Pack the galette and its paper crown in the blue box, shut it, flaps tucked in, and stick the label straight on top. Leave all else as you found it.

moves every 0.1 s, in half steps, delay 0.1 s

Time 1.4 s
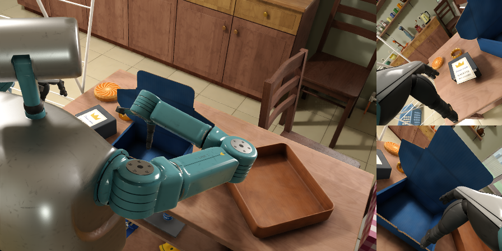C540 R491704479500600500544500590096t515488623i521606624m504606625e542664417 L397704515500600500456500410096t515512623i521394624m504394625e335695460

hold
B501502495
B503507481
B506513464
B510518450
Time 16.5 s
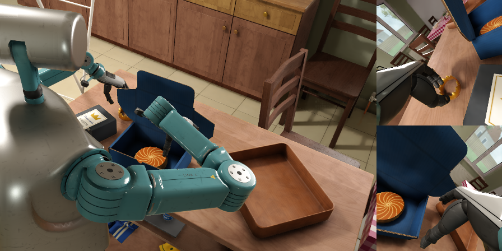C540 R508704470500600500569500572096t515488623i521606624m504606625e538664395 L447731557509600502402509480030t516477625i521432625m504431625e366693507

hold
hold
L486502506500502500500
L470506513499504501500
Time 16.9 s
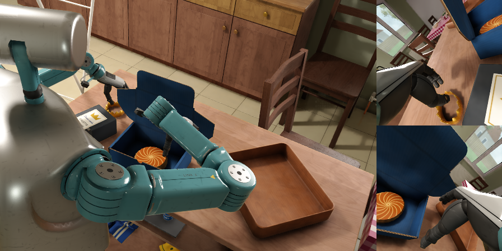C540 R508704470500600500569500572096t515488623i521606624m504606625e538664395 L447731557508600502402509480031t516477625i521431625m504430625e366693507

L455510517499506504500
L449512517499508504500
L453510516500506503500
L465508513500504503500
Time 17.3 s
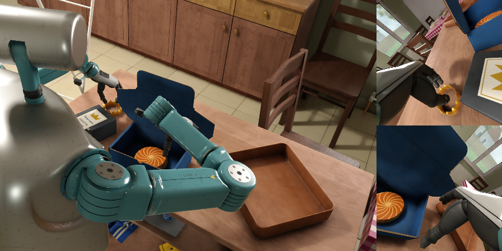C540 R508704470500600500569500572096t515488623i521606624m504606625e538664395 L438733560506600501401506484031t516477625i521431625m504430625e362691507

L480504509
hold
L500500500500502500500
hold
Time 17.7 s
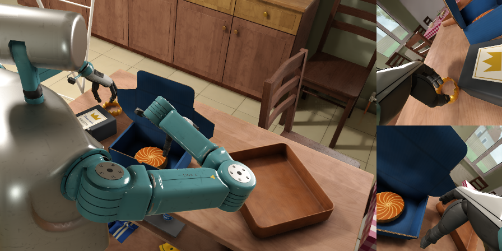C540 R508704470500600500569500572096t515488623i521606624m504606625e538664395 L434734562505600501401505486031t516477625i521431625m504430625e360690507

hold
L489510500500488500500
L479522502500480500500t499496500i500502500m500503500
L482534502500484500500t499494500i500504500m500505500
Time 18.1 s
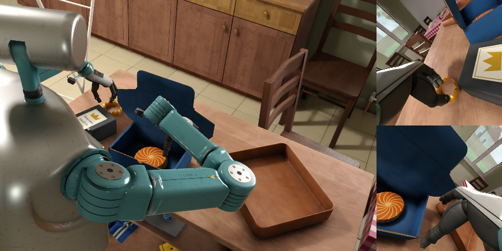C540 R508704470500600500569500572096t515488623i521606624m504606625e538664395 L433734562505600501401505484031t516477625i521431625m504430625e359690507

L492540503500492500500i500504500
L499544501t500495500i500504500m500505500
L500538500t500495500i500504500m500505500
L500524500t500495500i500504500m500505500
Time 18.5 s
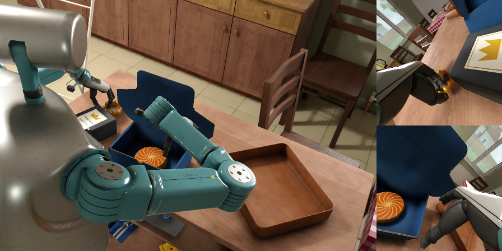C540 R508704470500600500569500572096t515488623i521606624m504606625e538664395 L430742562505600501403505476021t515471625i521435625m504435625e359693504

Lt500495500i500504500m500505500
Lt500495500i500505500m500505500
L500500500t500495500i500505500m500505500
Lt500495500i500505500m500505500
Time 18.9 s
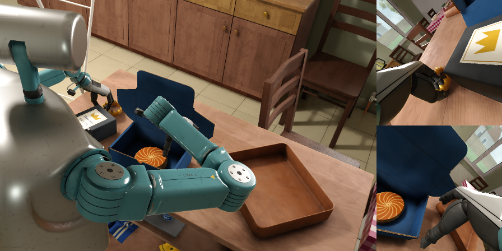C540 R508704470500600500569500572096t515488623i521606624m504606625e538664395 L430746562505600501403505476009t515465625i521440625m504442625e359694503

Lt500495500i500505500m500505500
Li500505500m500505500
Lt500496498i500502499m500501499
Lt500494498i500502499m500501499
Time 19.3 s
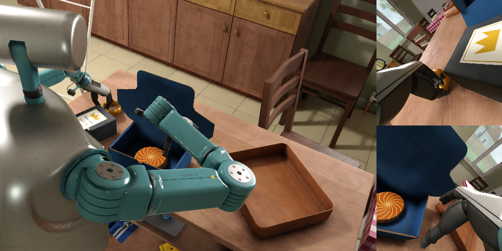C540 R508704470500600500569500572096t515488623i521606624m504606625e538664395 L430745562505600501403505476002t515462625i521444626m504446626e359694503

L500502500
L500498500
L500488500m500502499
L500476500
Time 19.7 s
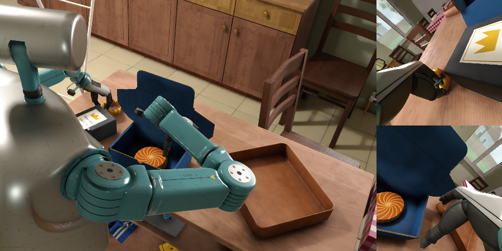C540 R508704470500600500569500572096t515488623i521606624m504606625e538664395 L430745562505600501403505476001t515461625i521444626m504445626e359694503

L500458500
L500440500
L501430499
L503426494
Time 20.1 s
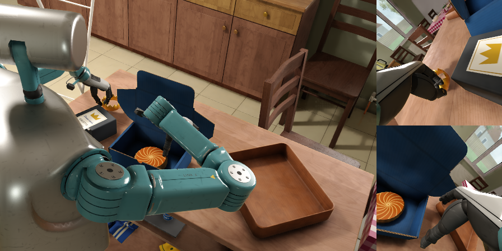C540 R508704470500600500569500572096t515488623i521606624m504606625e538664395 L430737562505600501403505476001t515461625i521444626m504446626e357691505

L508426486
L511430477e493486507
L511444477
L510460482
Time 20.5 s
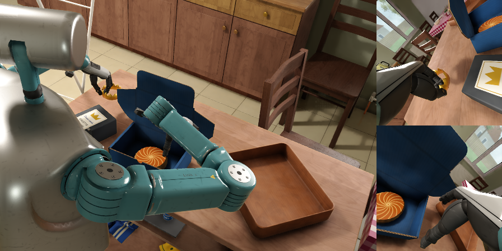C540 R508704470500600500569500572096t515488623i521606624m504606625e538664395 L432721559505600502403505476001t515461625i521444626m504446626e355687507

L506478489
hold
hold
hold
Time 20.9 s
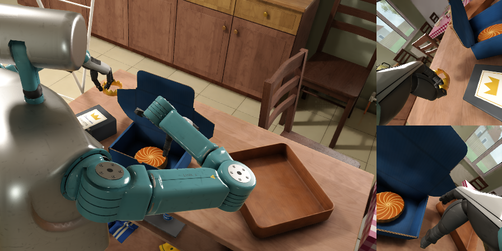C540 R508704470500600500569500572096t515488623i521606624m504606625e538664395 L433716557505600501403505476001t515461625i521444626m504446626e354686508

B497497504
B490489516
B480479532
B472469546
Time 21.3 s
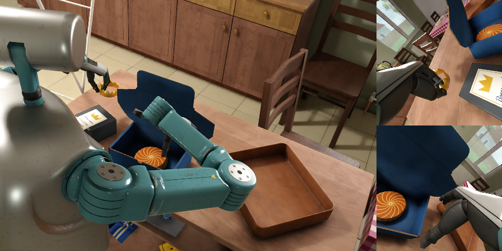C540 R506704469500600499567501575096t515488623i521606624m504606625e538664395 L428716554505600501404505473001t515461625i521444626m504446626e352686504

B466461556
B463458561
B463458560
B467462554
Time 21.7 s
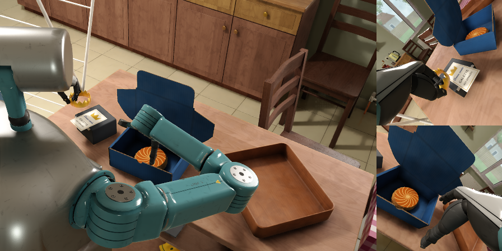C540 R495704460500600500553500585096t515488623i521606624m504606625e539664394 L404716530505600502410505457001t515461625i521444626m504446626e338686471

B473470544
B482480530
B492491514
hold
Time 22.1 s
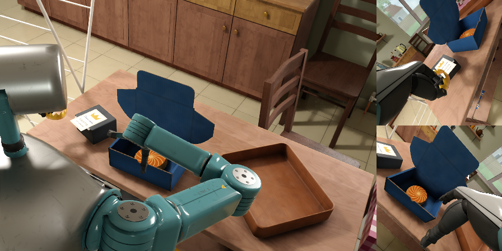C540 R489704453500600500542500591096t515488623i521606624m504606625e541664393 L390716512505600503416506446001t515461625i521444626m504446626e331686441

hold
hold
hold
hold
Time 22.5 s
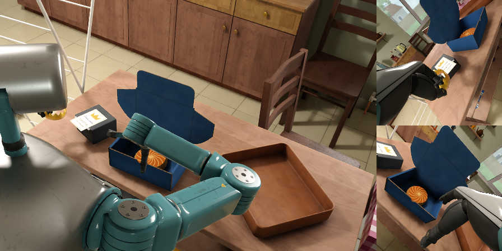C540 R489704454500600500542500591096t515488623i521606624m504606625e541664393 L390716513505600503416505446001t515461625i521444626m504446626e330686441

hold
R525500505504506507500t500504501i500496501m500496500 L525500494500504500500
R555498512510512513500t500510501i500490501m500490500 L556500485500508500500
R584498518513516518500t500511501i500488501m500488500 L585498477500510500500
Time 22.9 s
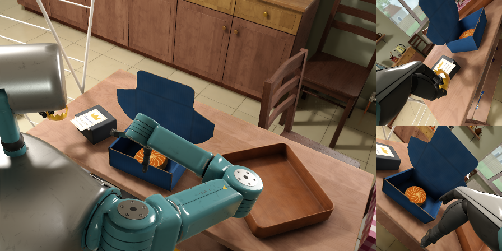C540 R492704455497600502545500589096t515490624i521603625m504604625e542664391 L393716512505600503415506448001t515461625i521444626m504446626e331686441

R599498522516520521500t500512500i500488500m500488500 L599498474500512500500
R606500523519524524500t500512500i500489500m500488500 L606500472500514500500
R609500523520524525500t500512500i500489500m500488500e533496426 L607500474500514500500
R609498526517522525500t500513500i500489500m500488500 L609498472500514500500
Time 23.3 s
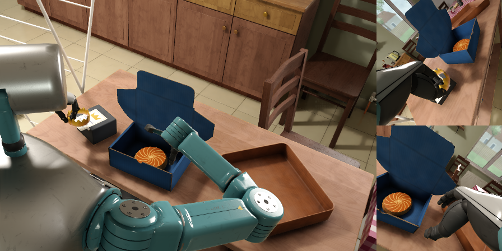C540 R512703460482597515558498581068t515505624i521588626m504589625e551665376 L414716506505600502410505456001t515461625i521444626m504446626e341690446

R603496532517518525500t500512500i500489500m500488500 L609498472500514500500
R592496543519510524500t500511500i500488500m500488500 L606500472500516500500
R581496557517502522500t500510500i500488500m500488500 L606500472501514499500
R566494570516492518500t500509500i500494500m500495500 L609498472501514499500
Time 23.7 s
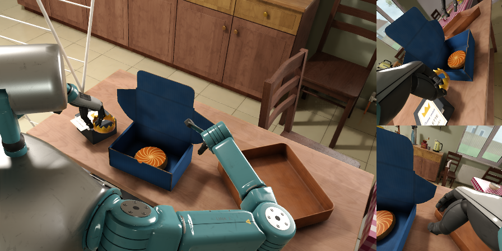C540 R533702469467590529566500575040t515519624i521574626m504574625e555664366 L437716500504600502406505466001t515461625i521444626m504446626e357693452

R552492576516486515500t500503500i500496500m500495500 L609498472499514499500
R537492570513486513500t500503500i500498500 L607498474499514499500
R526494556510488510500t500502499i500496499 L604502474500514500500
R513496532506492506500t501511498i500492498m500496499e489494528 L596516474501514499500
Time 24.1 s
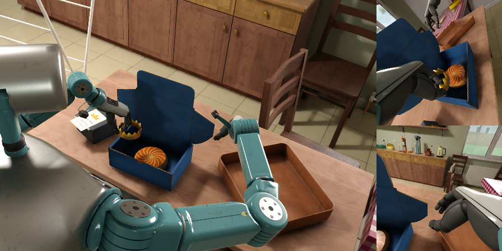C540 R543701484454582534560501580028t515525624i521568626m504568625e552665373 L461715495505600501403505476001t515461625i521444626m504446626e375692455

Rt500501500i500501500m500499500 L583536478501512499500
Ri500502501 L551562485t501496499i500503499
R497502500i500504501m500502500 L520578494
L501572499
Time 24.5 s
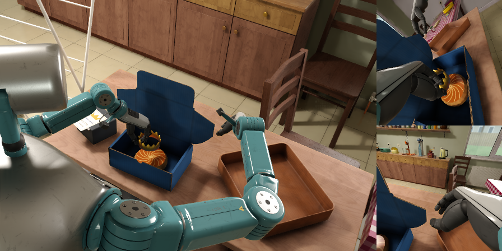C540 R544700486452581534558500582024t515528624i521567625m504566625e551664377 L475725491505600501402505483001t515461625i521444626m504446626e389692454

Rm500501500 L497554500
L499542499
L500532500t500497499
L500518500t500499500i500501500m500501500
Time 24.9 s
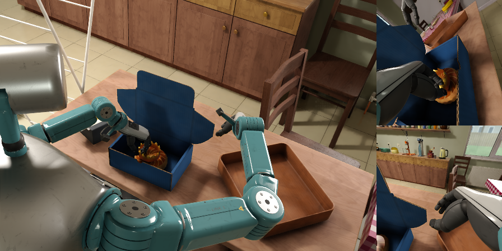C540 R544700487452581534558500582026t515526624i521567625m504568625e551664377 L475736491505600501402505482001t515461625i521444626m504446626e389695450

L500508500t500501500i500499500m500499500
L500502500t500501500i500498500m500498500
Lt500502500i500497500m500497500
Lt500503500i500497500m500497500
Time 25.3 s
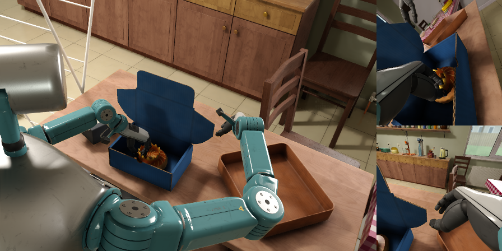C540 R544700487452581534558500582026t515526624i521567625m504568625e551664377 L475738491505600501402505482004t515463625i521443626m504444626e389696450

Lt500506500i500495500m500494500
Lt500510500i500490500m500490500
Lt500510500m500490500
Li500494500
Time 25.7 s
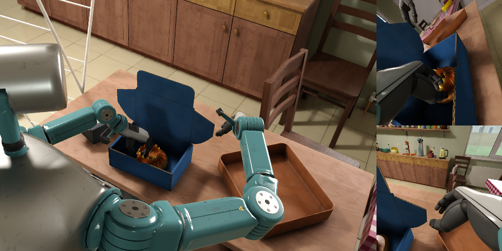C540 R544700487452581534558500582026t515526624i521567625m504568625e551664377 L475738491505600501402505482019t515470625i521435626m504436626e389696450

hold
hold
L499476499
L497450497
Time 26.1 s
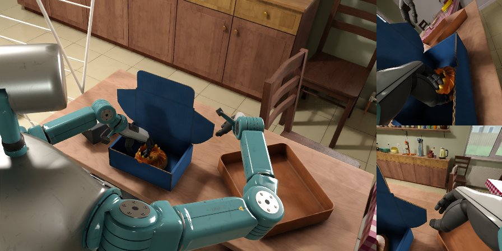C540 R544700487452581534558500582026t515526624i521567625m504568625e551664377 L475738491505600501402505482028t515475625i521431626m504432626e389696450

L496422493t500500499
L491408489497498500500t500499500i500501500m500501500
L479408499493490496500
L466424514486482492500t500499500
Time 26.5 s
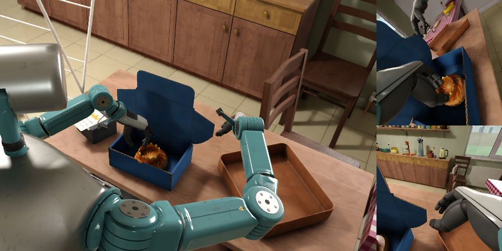C540 R544700487452581534558500582026t515526624i521567625m504568625e551664377 L474720489506600500402506481028t515475625i521432626m504432626e387693453

L459450530480474489500
L458472537479472487500
L458486537480470486500
L458490540480470486500
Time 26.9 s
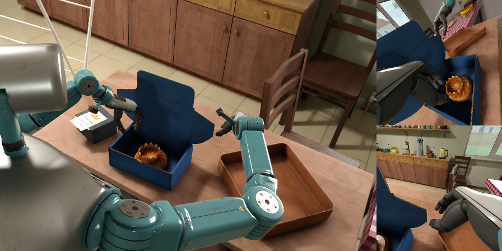C540 R544700487452581534558500582026t515526624i521567625m504568625e551664377 L465711495516598489408510462026t515474625i521432626m504433626e381692455

L458490540479470487500
L456490539479470487500
L456490539480472486500
L456490539482472487500
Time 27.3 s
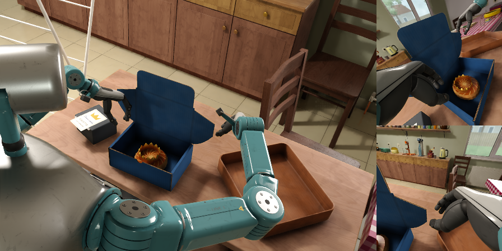C540 R544700487452581534558500582026t515526624i521567625m504568625e551664377 L457708503529593479420511441026t515474625i521432626m504433626e376693454

L456492539480470489500
L458492537479470487500
L458490537480470486500
L458490537480470486500
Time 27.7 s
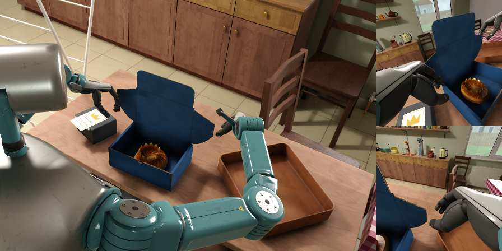C540 R544700487452581534558500582026t515526624i521567625m504568625e551664377 L448706511543586473436508424026t515474625i521432626m504433626e371694453

L461490540482470487500
L466488546483468492500
L485486558489466497500
L503484568496466501500
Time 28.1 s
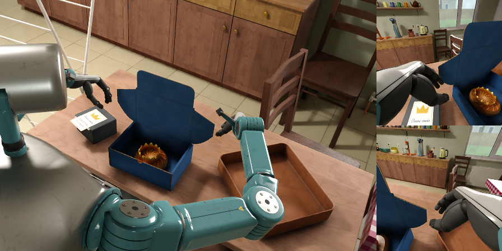C540 R544700487452581534558500582026t515526624i521567625m504568625e551664377 L441703520556578474456501410026t515474625i521432626m504433626e368694453

L519486563500472506500
L523490551503478508500
L516494530
hold
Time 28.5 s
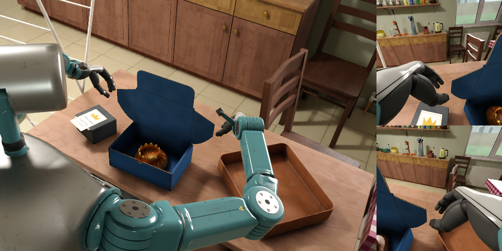C540 R544700487452581534558500582026t515526624i521567625m504568625e551664377 L444701533557580484473500404026t515474625i521432626m504433626e375689458

L501500501
hold
R499500501t500503500i500497500m500497500 L501500499t500496500i500504500m500504500
R489500506t500505500i500495500m500495500 L511500494t500494500i500506500m500506500
R477500509t500505500i500495500m500495500 L523500489i500506500m500506500
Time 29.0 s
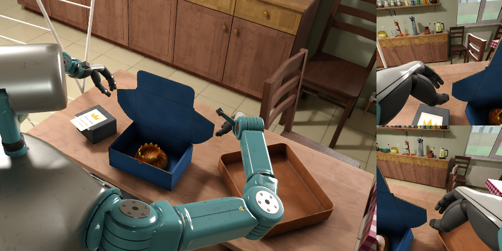C540 R544700487452581534558500582025t515527624i521567625m504567625e550664377 L444700533557581485474500404025t515473625i521433626m504433626e376688458

R472500512t500504500i500495500m500495500 L530500487t500495500i500506500m500506500
R472500514t500504500i500495500m500495500 L530500487t500495500i500506500m500506500
R472500514t500504500i500495500m500495500 L528500486t500495500i500506500m500506500
R473500513t500504500i500494500m500495500 L524500487t500495500i500507500m500506500
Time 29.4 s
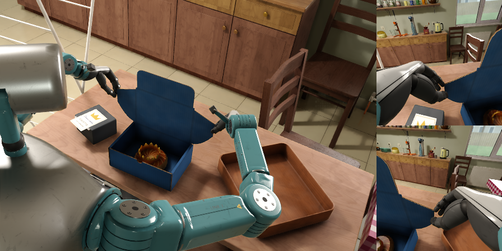C540 R539700489452581534558500582013t515532624i521560626m504561625e549665380 L450701531557581485474500404011t515467625i521441626m504441626e379688458

R483500509t500504500i500494500m500495500 L517500491t500495500i500507500m500506500
R493500504t500504500i500494500m500495500 L508500497t500495499m500505499
R499500501t500504500i500495500m500495500 L504500499t500497499i500504499m500502499
R497500500t500501500m500499500 Lt501491496i499506497m500504497
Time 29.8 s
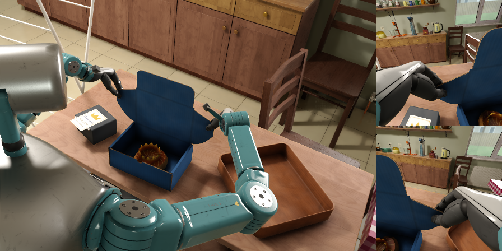C540 R535700491452581534558500582003t515537624i521554626m504555626e548665382 L453701529557581485474500404001t515462625i521447626m504446627e380689457

Rt500506498i500496498m500498499 Lt502485495i499509496m500505497
Rt501512495i499493496m500497497 Lt503483494i499510496m500506497
Rt502516494i499491495m500495497
Li499510496
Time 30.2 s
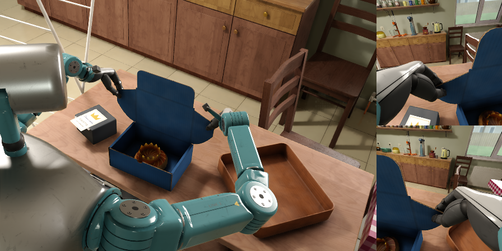C540 R534700491452581534558500582000t515538624i521551625m504554626e548665381 L454701529557581485474500404000t514461624i521449625m504446626e381689457

R500498500500502500500i499490496m501494497 L501498499499496501500m501507497
R497500497497514497500 L500498494500484503500
R494500492496526496500 L499498490501472504500
R491498489497534497500 L496500487500466506500
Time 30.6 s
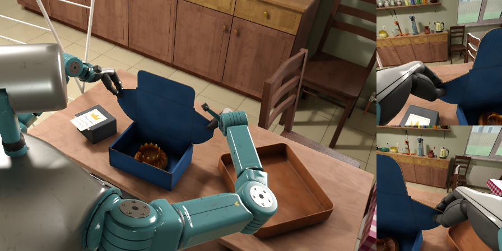C540 R534701491454581535561500579000t514539624i521551625m505554625e548665381 L454700529557581487478500402000t514461624i521449625m504446626e381690457

R491498489499538499500 L497498486501464504500
R491500489503538500500 L498500484501462499500
R490500487509536503500 L497500483501462490500
R487502485514534508500e497520492 L496502482501466484500
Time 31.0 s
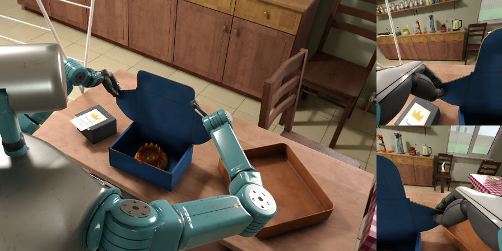C540 R533700489466582545579500561000t514539624i521551625m505555625e548668381 L453700526557582503504500400000t514461624i521449625m504445627e382695452

R486502483517534511500t504514495m500492496 L494502480503468480500e493530470
R483504483518532510500 L497504475504468479500t505485494i499508496m501510495e491530466
R476504482520532508500 L498504470506468480500e495528465
R467504482518532507500 L505504463507468482500e497526466
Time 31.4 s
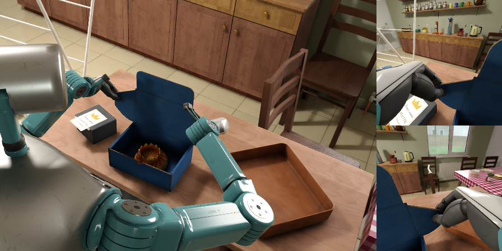C540 R531700486474574562592499539000t513539624i521551625m505556626e547673378 L452701523564574520529501404000t513461624i521450625m504444627e382702445

R462504482516530507500t506513495m500491496 L511502460506468483500e501522470
R457502486513526504500 L515502459504472487500t506487495e508514480
R455502489509524503500 L521502459503476491500e513506487
R450502496507524501500m500494498 L527502462504476493500e521502493
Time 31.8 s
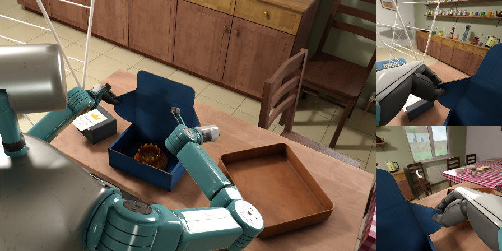C540 R525701482487565575598500518000t514540623i521552625m505554625e542680379 L453701516566565538550500413000t514460623i521448625m505446626e382706439

R451502502510526501500 L531502463506474491500e528500494
R452504506511528500500 L535502467507472490500t504485495i499511496m500505498e534498497
R452506509514526500500t503515495m500498499 L535504470510474490500e535494498
R458510500514518500500 L527510470510480490500e518498496
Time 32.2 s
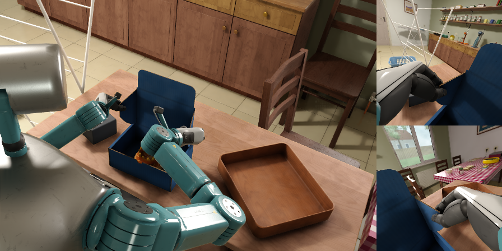C540 R516701482502560580600500498000t516539624i521553626m504551624e532685387 L459701509561560553566500424000t516461624i521447626m505449624e387706438

R465518490514512500500e462534502 L512518467510488490500e503508486
R472526480513504498500e469544480 L501526467508496491500e487516476
R477530475510500499500e476546468 L493530468507500493500e476520473
R481534473508498500500t501515494e481544462 L490534470507502493500e472520475
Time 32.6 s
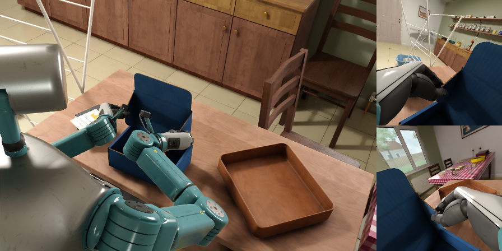C540 R510703480511551586599500487000t517539624i521554626m504551624e524692388 L461703503558551563573500432000t517462624i520446626m505449625e388708435

R484538476507498499500e480542461 L490538473506502494500e470518473
R486542477507496499500e477540458 L490540476506502494500e472516475
R486544480507496499500e476538456 L491542477506502494500t501484494m500503498e473514476
R489546480507496499500t500514495m500498500e477536458 L491544480506502494500e472512478
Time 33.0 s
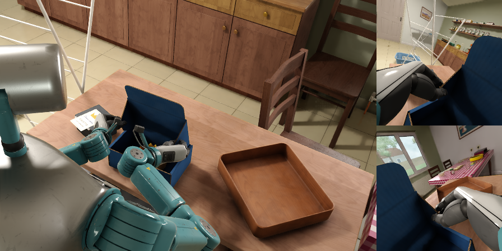C540 R507709475512544589599500486000t517539624i521554626m504552624e520701380 L459709497561544566574500432000t517462624i520446626m505449625e382711429

R490548485507496499500 L491544483506502494500e474510480
R493548487506498500500 L493546484504502496500
R496544490506498500500e487518473 L494542489504502496500
R497530494 L497528494
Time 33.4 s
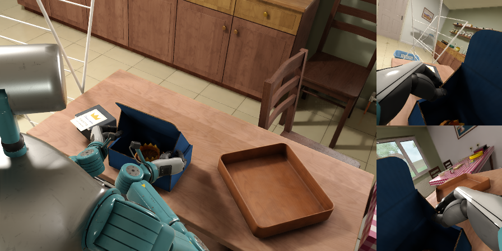C540 R506717471513537592599500487000t517539624i521554626m504552625e517706373 L457717494562537569574500433000t516461624i520446626m504448625e377714425

hold
R497508503
hold
Rt499511496i499490496
Rt500504499i500497499m500499500 Lt500485494m500503499
R497508500t500499500i500501500m500501500
R496508499t500499500i500501500m500502500
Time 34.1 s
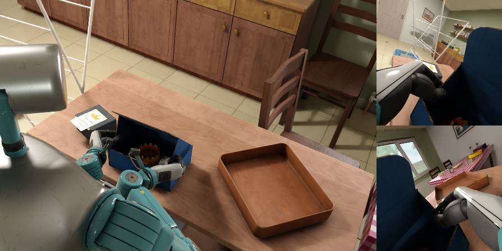C540 R506719470513535593599500487000t517539624i521554626m504552625e515708370 L456720493563535569574500433000t516461624i520446626m504448625e376714424

R496506496t500498500i500502500m500502500
R493502487t500498500i500502500m500503500
R489500477t500494500i500506499m500507500
R481498465t499489500i499513499m500513500e486516466 Li500513495m500502499
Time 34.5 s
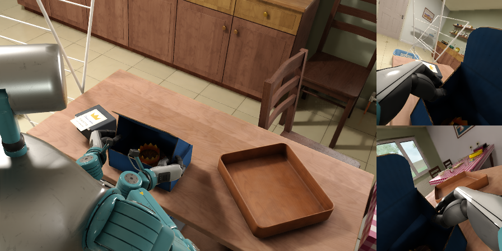C540 R505720468512536593599500487005t517537624i521558626m504555626e515709369 L456720493563535569574500433000t516461624i520446626m504448625e376714424

R478496453497498500500t499498500i500504499m500503500e484518456
R490490451492494503500t499495500i500505498m500504500
R507482459484488504500t499492500i500507498m500506500
R527480481477482506500t499485500i500512499m500513499
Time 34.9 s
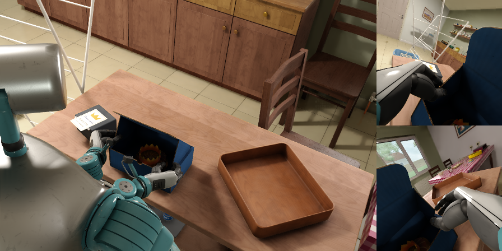C540 R501719459509539592599501490019t516530624i521566625m504563626e514711361 L456720493563535569574500432000t516461624i521447626m504448625e376714424

R542478503472480506500t500482500i500514501m500517500
R550476515472478506500t500485500i500512501m500515500
R550478518470476507500t500492500
R550478521472476509500e561452515
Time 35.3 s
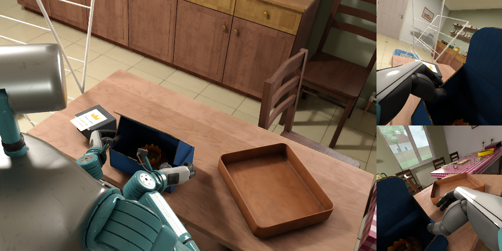C540 R508715458495555583600504504052t515513624i521581625m504580625e525706359 L456720493563535569574500432000t516461624i522447626m504448625e376714424

R548480528473476510500t500499500e557448519
R546482539476474513500
R541484549480472514500
R536490563485470519500
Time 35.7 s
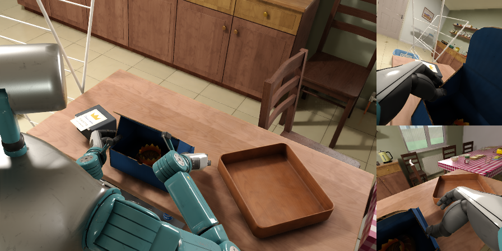C540 R518711463476569568597513520060t515509624i521584625m504584625e537695363 L456720493563535569574500432000t516461624i522447626m504448625e376714424

R530494578490470521500
R523498585493472524500
R516500589496472524500
R498504593497472525500
